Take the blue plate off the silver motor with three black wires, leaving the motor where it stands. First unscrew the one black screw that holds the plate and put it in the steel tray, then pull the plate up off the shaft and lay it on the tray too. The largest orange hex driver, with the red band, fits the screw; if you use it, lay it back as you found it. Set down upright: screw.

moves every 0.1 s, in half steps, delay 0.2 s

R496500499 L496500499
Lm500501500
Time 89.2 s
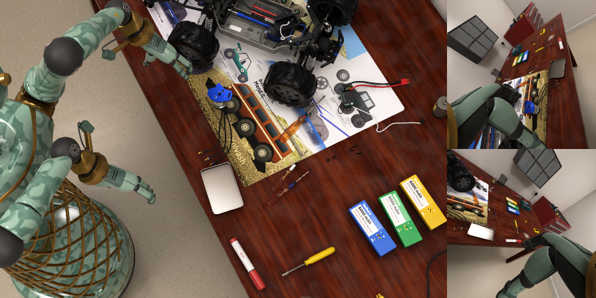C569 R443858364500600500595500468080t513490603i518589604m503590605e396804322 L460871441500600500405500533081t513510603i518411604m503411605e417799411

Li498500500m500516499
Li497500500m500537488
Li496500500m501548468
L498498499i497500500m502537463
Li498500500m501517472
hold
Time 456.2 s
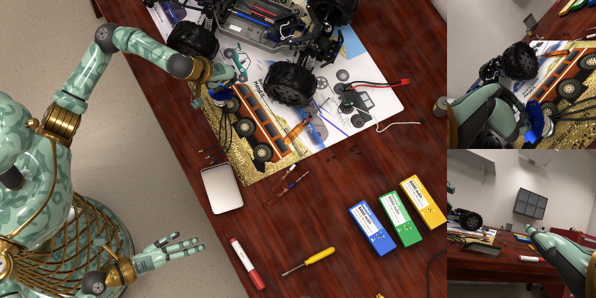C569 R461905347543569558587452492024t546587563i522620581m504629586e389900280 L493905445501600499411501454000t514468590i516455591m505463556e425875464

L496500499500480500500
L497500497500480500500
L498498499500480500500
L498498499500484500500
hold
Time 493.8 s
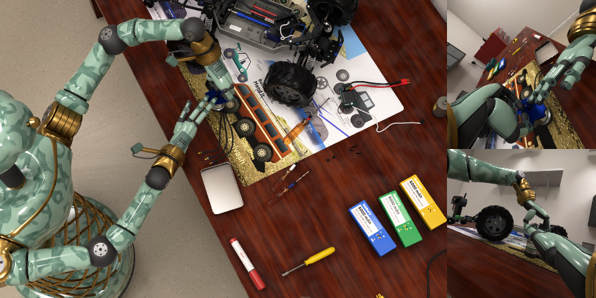C569 R469918431502566575572447544026t546587563i522620581m505631583e420903342 L491907442500600500430500572002t515471590i515450592m505464563e425881466

Rm498498503
Rm498496505
Rm497495505
R494502498
R492504498m497495505 L499502498
Rm497496505
Rm497496505
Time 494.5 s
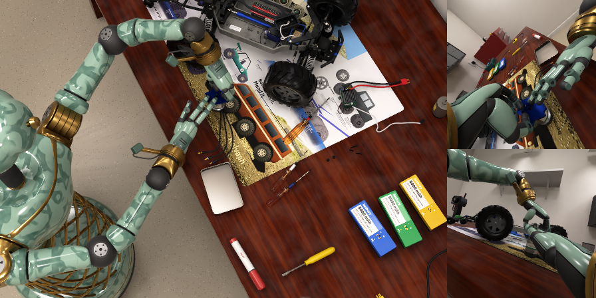C569 R469919431502565576572447544026t546587563i522620581m505631583e420904342 L491907442500600500430500572003t515472591i515450592m505464563e425881466

L496500499i499500500
Rm497494507
Li499499500
Rm496493508
Lt499496499i500504500
R494502498m496492508 Lt500495500
Rm496492509 Li501505500
Rm496492509 L496502499t500501500i500505500
Rm496492509 Lt500501499i500501500
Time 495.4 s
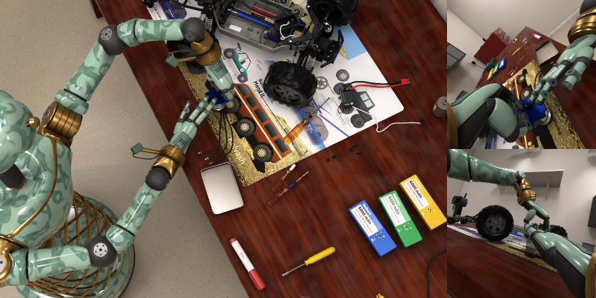C569 R469918431502565576572446544025t546587563i522620581m504631583e420904342 L491907442500600500430500572000t514469591i515453592m505464563e426881466

Rm496491510 Lt501498498i501502498m500500499
L498502499t501494497i501503498m500500497
Rm496491509 Lt501493497i501504498
Rm496490510 Lm500500497
Li500504498m500500497
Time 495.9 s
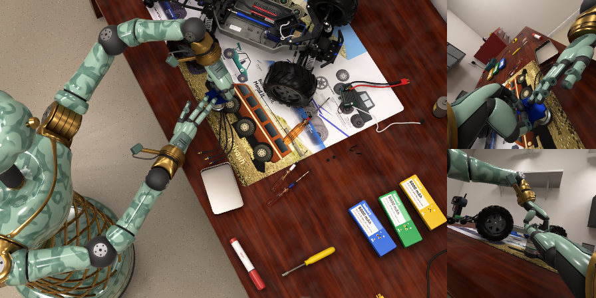C569 R469918431503565576572446544025t546587563i522620581m504630584e420904342 L491907442500600500430500572000t515469590i516455591m505464561e426881466

Lt501497499i500502499
Rm496490510 Lm500500497
hold
Lt500498499i500501500m500500497
Rm496489510 Lm500499499
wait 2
Rm496489510 L496500499
Rm496489511 Lt501497499i500502499
Rm496488511
Lt501496499
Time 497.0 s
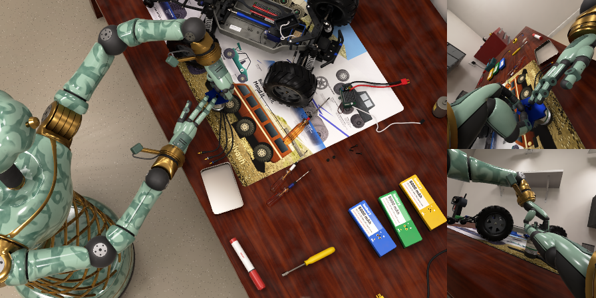C569 R469918431503565576572446544025t546587563i522620581m504629585e420904342 L491907442500600500430500572000t514469590i516454591m505463555e426881466

hold
Rm495488511 Lt500497499
hold
Rm495488512
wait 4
Rm495489511 Lt501497498m500500499
hold
Rm495489510 Li501503499
hold
Rm495488511
Rm495489510
Rm495488510
hold
hold
Rm495488511
Rm495487511
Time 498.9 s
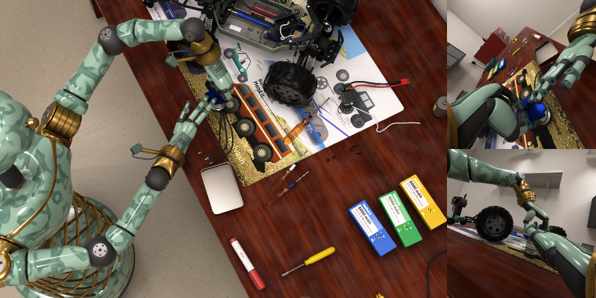C569 R469918431503565576572446544024t546587563i522620581m504629585e420904342 L491907442500600500430500572000t515468590i516455591m505463555e426881466

L498496501
Rm495487512 L498492501
Rm495487512 L496490499t500497499i500504498
L496492499t500496499i500505497m500500499
Rm495487512 Li501506496
Rm495488511 Lt500495497i501507495
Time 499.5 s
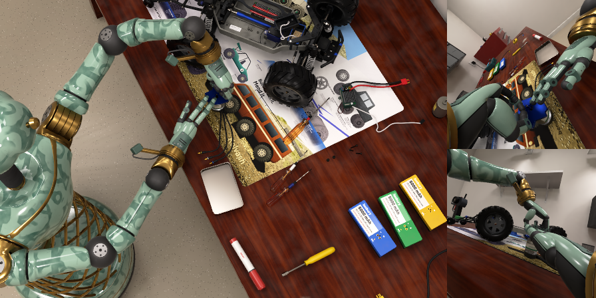C569 R469918431503565576571445544024t546587563i522620581m504628586e420904342 L491906442499600500430500572000t515467590i516454592m505463555e426880465

Rm494488511 Lt501494497m500500499
Lt501493496i502508494
Rm494489511
Lt501492496i502509494
L496498499500494500500
Rm494488511 L496498499501480498500
